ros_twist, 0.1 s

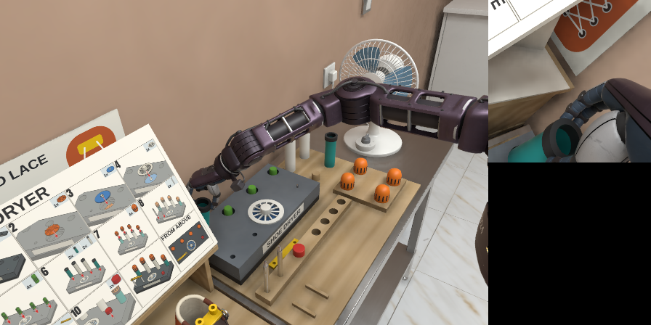R 686 -110 187, 15 2 -99, 97 17 16, 35, tips 13 15 104, 20 62 105, 5 63 105, -8 36 47, -18 35 43. Base. Camera 322 514 794, 30 -77 -57, -95 -31 -8

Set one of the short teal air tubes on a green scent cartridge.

twist: {linear: {x: 0.043, y: 0.005, z: -0.020}, angular: {x: -0.05, y: 0.34, z: 0.00}}
gripper: {position: 0.020}
thumb: {thumb_x: 0.000, thumb_y: 0.000, thumb_z: 0.000}
index: {index_x: 0.000, index_y: 0.000, index_z: 0.000}
middle: {middle_x: 0.000, middle_y: 0.000, middle_z: 0.000}
ring: {ring_x: 0.000, ring_y: 0.000, ring_z: 0.000}
little: {little_x: 0.000, little_y: 0.000, little_z: 0.000}
cmd_vel: {linear: {x: 0.000, y: 0.000}, angular: {z: 0.00}}
